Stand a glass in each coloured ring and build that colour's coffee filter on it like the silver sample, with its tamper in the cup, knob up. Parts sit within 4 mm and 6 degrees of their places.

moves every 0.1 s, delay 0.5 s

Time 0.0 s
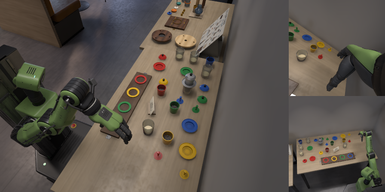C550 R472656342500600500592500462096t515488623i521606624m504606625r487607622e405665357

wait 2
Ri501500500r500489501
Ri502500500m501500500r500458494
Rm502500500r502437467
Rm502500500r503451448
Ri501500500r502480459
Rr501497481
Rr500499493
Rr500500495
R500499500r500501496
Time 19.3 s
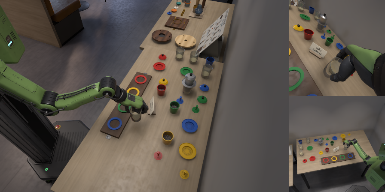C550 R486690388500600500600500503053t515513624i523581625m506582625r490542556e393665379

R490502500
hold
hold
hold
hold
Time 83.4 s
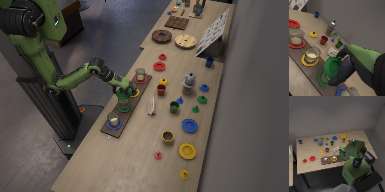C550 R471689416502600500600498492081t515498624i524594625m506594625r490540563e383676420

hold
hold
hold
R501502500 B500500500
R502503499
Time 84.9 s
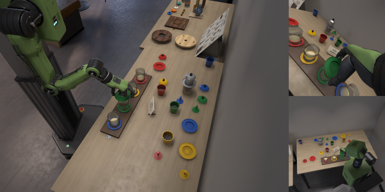C550 R471690415502600500600498491081t515498624i524594625m506594625r490540563e381676420

Rt500498500i500503500m500502500
Rt500496500i500504500m500504500
Rt500495500i500505500m500505500
Ri500504500m500505500r500500501
Rr500500502
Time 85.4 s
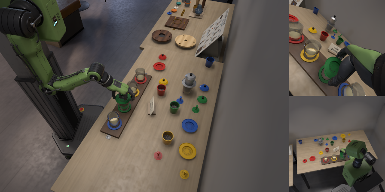C550 R471697415502600500600498491081t515498624i524594625m506594625r490540563e378676420

R500498500t500498500i500503500m500504500r500500502
R500490500t500497499i500503499m500504500r500500502
R501482500500501500500
R507480497i500501500
R516483493500502500500
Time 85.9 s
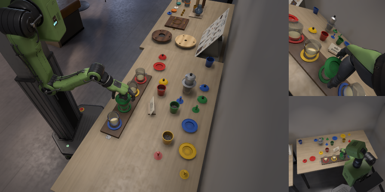C550 R471697415502600500600498491093t515492624i524601625m507600625r490540563e378676420

R528491487500504500500
R537499483500506500500
R541503481500506500500
R541503482500505500500
R534504484500504500500
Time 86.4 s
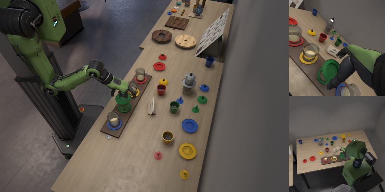C550 R472691414502600500599498490096t515489623i524605625m507604625r490540566e382676419

R527506487500503499500
R523512489500502499500
R520517490500502499500
R518518491
R514515493
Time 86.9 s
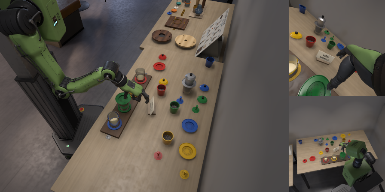C550 R491689406501600500598499481096t515489623i524604625m507604625r490540566e401673412

R508508496
R502503498500500500500
hold
hold
B501500500
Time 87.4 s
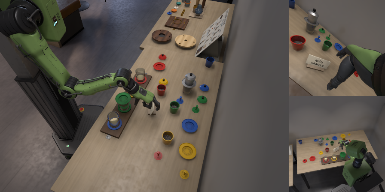C550 R504696400502600500597498476096t515489623i524604625m507604625r490540566e409670409

B508500500
B521500498
B536500497
B548500496
B556500496
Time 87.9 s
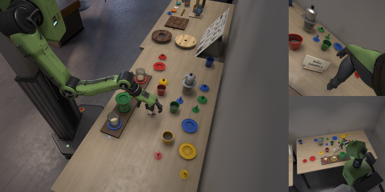C550 R506699399502600499597498476096t515489623i524604625m507604625r490540566e410670409

B559500495
B557500494
B550500495
B540500496
B527500497
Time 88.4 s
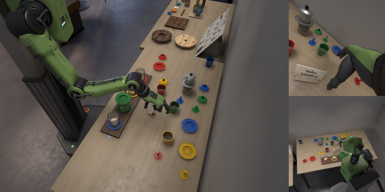C550 R519698397502600499597498475096t515489623i524604625m507604625r490540566e423670407

B512500498
hold
hold
hold
hold
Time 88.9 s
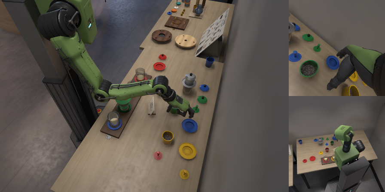C550 R546699391502600499597498474096t515489623i524604625m507604625r490540566e451670403

R502501500
hold
hold
hold
hold
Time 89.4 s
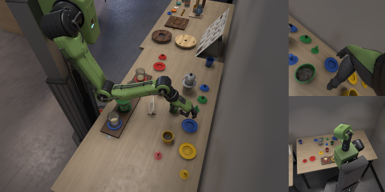C550 R548698390502600499596498473096t515489623i524604625m507604625r490540566e453670403

R507506497
R513512494500501500500
R520519491
R524523489500501500500
R522519489
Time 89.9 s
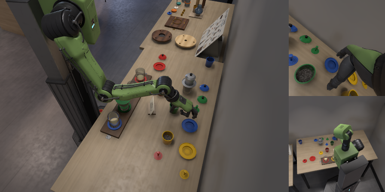C550 R548698391502600499596498474096t515489623i524604625m507604625r490540566e454670403

R515514492
R507507496
hold
hold
hold
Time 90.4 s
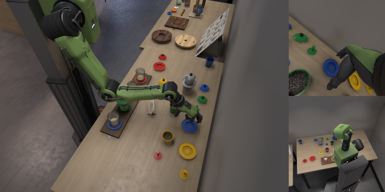C550 R557706387502600499596498472096t515489623i524604625m507604625r490540566e460667402

R500507500
R500514500
R499517500
R499516500t500509502i500496501m500496500
R500513500i500488501m500488500
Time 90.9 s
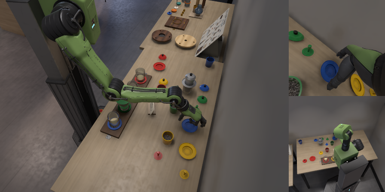C550 R561710385502600499596498472096t515489623i524604625m507604625r490540566e464665401

R500508500t500508501i500488500m500488500
R500504500t500504500i500498499m500495500
Rt500499500
Rt500501500i500501500r500500499
Rt500502500i500498500m500498500r500500498
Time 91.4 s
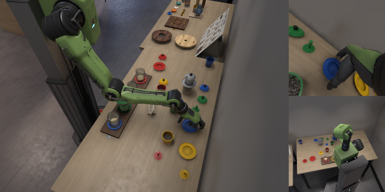C550 R560716385502600499596498472096t515491624i524603625m507603625r490540566e463665401

hold
R500501500m500497500
Rt500503500r500500499
hold
Ri500499501
hold
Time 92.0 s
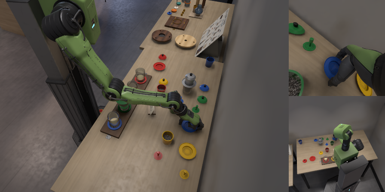C550 R560719385502600499596498472081t515498624i524594625m507594625r490540564e463665401

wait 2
R500492500
R499483501
R494473502500501500500
R488468503
R480468505
R476473506500501500500
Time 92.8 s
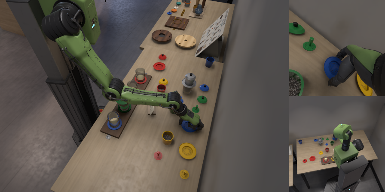C550 R560719385502600499596498472080t515498624i524594626m507593625r490540563e464665401

R478482505
R485488504
R493494503
hold
hold
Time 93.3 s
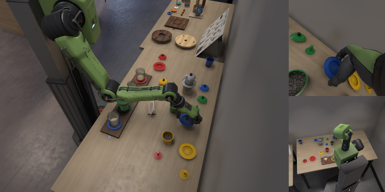C550 R554704387502600499596498471080t515498624i524594626m507593625r490540563e459667401

R500500500
B499500499
B492500494
B478500484
B462501473
R495497500 B451502464
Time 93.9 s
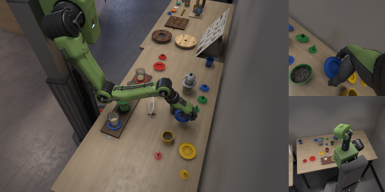C550 R549699388502600499596498471080t515498624i524594626m507593625r490540563e453669401

B445502461
R498499500 B444502462
B448502464
B457501469
R502501500 B470501480
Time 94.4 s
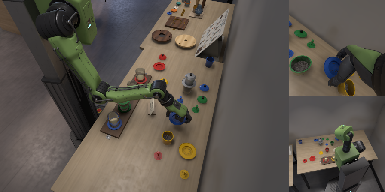C550 R538700383501600499594499466080t515498624i524594626m507593625r490540563e442669401

B486500490
R504502500
hold
hold
hold
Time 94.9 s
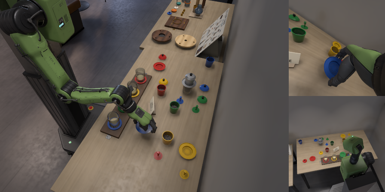C550 R497699372502600499589498454080t515498624i524594626m507593625r490540563e406669402

hold
hold
hold
hold
hold
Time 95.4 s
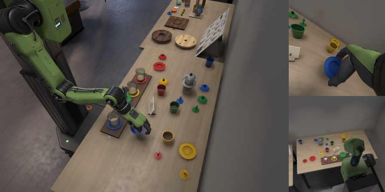C550 R493700371502600499588498452080t515498624i524594626m507593625r490540563e402669403

R492494504
R485489507
R476485512
R468481516
R461484519
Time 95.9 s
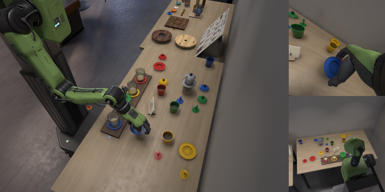C550 R493699371502600499588498452080t515498624i524594626m507593625r490540563e402669403

R458490520
R458496520
R461499519
R470500515500499501500
R480500511
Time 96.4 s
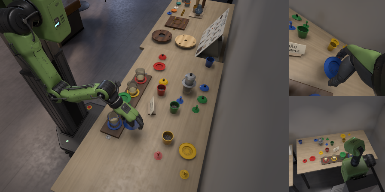C550 R483693375502600499588498452080t515498624i524594626m507593625r490540563e394672405

R490500506
R497501502500500500500
hold
hold
R501506500
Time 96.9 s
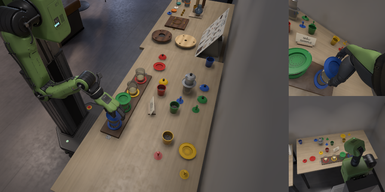C550 R462690385502600499588497453080t515498624i524594626m507593625r490540563e375675410

R501513501500499500500
R501515501
R500512500i500499500
R500507500t500501500m500499500
R500503500t500499500i500501500m500501500
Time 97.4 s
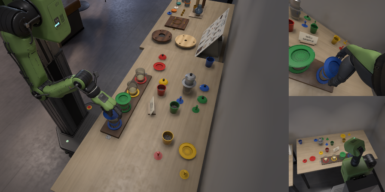C550 R459690386502600499588498453080t515498624i524594626m507593625r490540563e372675411

Rt500498500i500503500m500502500
Rt500496500i500504500m500504500
Rt500495500i500504500m500505500
Rt500496500i500504500m500506500r500500501
Rr500500502
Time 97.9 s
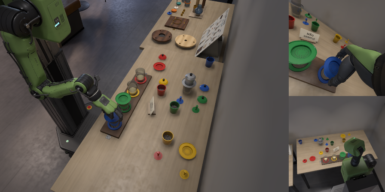C550 R460696386502600499589498454080t515498624i524594626m507593625r490540563e370675412

R500499500t500498500i500503499m500505500r500500502
R500491500t500497500i500503499m500504500
R501483499r500500501
R504480495500502500500
R507482488500505500500
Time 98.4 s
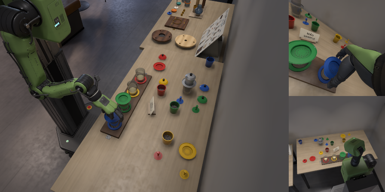C550 R460697386502600499589498454093t515492624i524600626m507599625r490540563e370675412

R513490477500508500500
R517499467500510501500
R520503462500511501500
R520503462500511500500
R517503468500509499500
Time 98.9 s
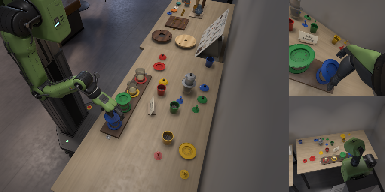C550 R460691386502600499588497453096t515489623i524604625m507604625r490540566e373675411

R513503473499507499500
R512507475499505500500
R513512474500505500500
R515517471500505500500
R517518468500505500500
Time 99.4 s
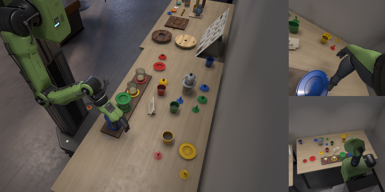C550 R469689369501600499578499438096t515489623i524604625m507604625r490540566e384672398

R514514473499504499500
R509509481499503499500
R504504491
R501501497
hold
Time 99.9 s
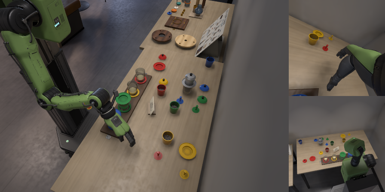C550 R477695355501600499571499430096t515489623i524604625m507604625r490540566e391669391

R499500500
hold
hold
B504500503
B515500511
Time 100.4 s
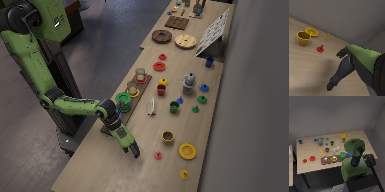C550 R482699346502600498568498427096t515489623i524604625m507604625r490540566e395666388

B530501523
R505502500 B544501534
B554502539
R503502500500500501500 B557502542
R500500501 B555502541
B547502534
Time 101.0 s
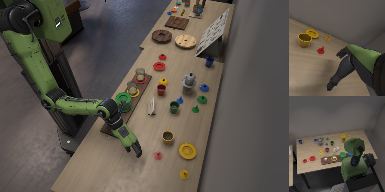C550 R487699347502600498569497428096t515489623i524604625m507604625r490540566e398666387

B536501526
B521501514
R497498499
hold
hold
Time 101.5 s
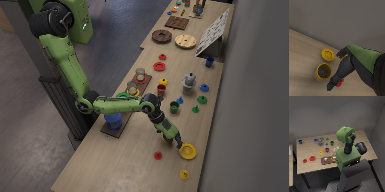C550 R532700358501600499579498439096t515489623i524604625m507605625r490540566e436666385

R500500501
hold
hold
hold
hold
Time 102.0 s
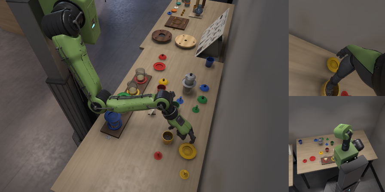C550 R542699361502600499581498442096t515489623i524604625m507604625r490540566e450666385

R506501492500502500500
R513503484500503500500
R518505478500504500500
R518507476500504500500
R514509479
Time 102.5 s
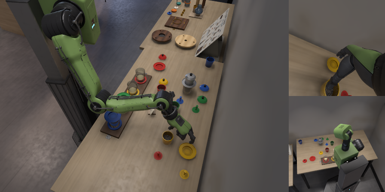C550 R543699361502600499581498442096t515489623i524604625m507605625r490540566e450666385

R509510485
R504507492
hold
R500500500
hold
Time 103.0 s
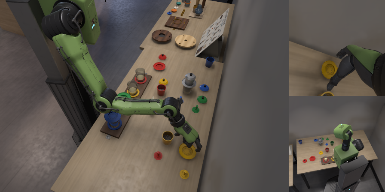C550 R550702352501600499578498437096t515489623i524604625m507605625r490540566e457662383

R500502500
R500510500500499500500
R500520501500498500500
R501526501500498500500
R501527501500498500500t500507502i500494501m500496500
R500521500500498500500t500514502i500487501m500488500
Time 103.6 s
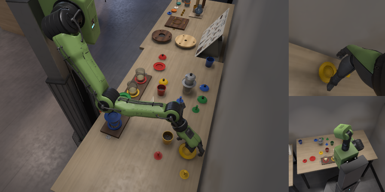C550 R552705349502600499578498437096t515489623i524604625m507605625r490540566e460660382

R500513500t500512501
R500505500t500500501i500502500m500501500
Rt501499501i499504500m500505500r500500499
Rm500504500r500500498
Ri500499500
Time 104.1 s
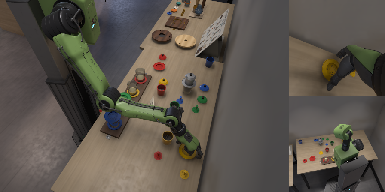C550 R553715349501600499579498439096t515490623i524602625m507604625r490540566e461660383

R500500500r500500498
R500501500t499502499i500497499m500496499r500500502
Rm500496500
Rt500503500i500497500m500495500
Rt500498500i500501500m500495500
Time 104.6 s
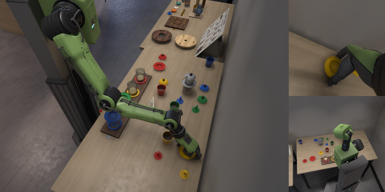C550 R552719349501600499580498440086t515497625i523597626m507599626r490540565e461660384

Rm500495500
Rt500503500i500498500m499500500
Rt500506500m500501500r500500499
Rr500500498
Rm500499500
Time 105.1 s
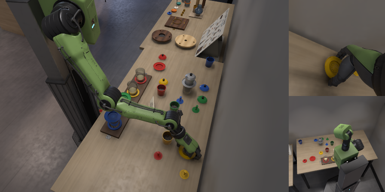C550 R552719349501600499580498440082t515498624i524595625m507595625r490540566e461660384

R500498501i500498500r500500498
R500489501
R499480501500501500500
R497472501500502500500
R495469503500503500500
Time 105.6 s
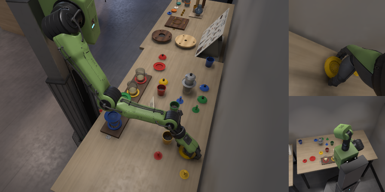C550 R552719349502600499580498440080t515499624i524594625m506594625r490540565e461660384

R493471507
R489476511
R482484517
R475489524500498500500
R469494530500496500500
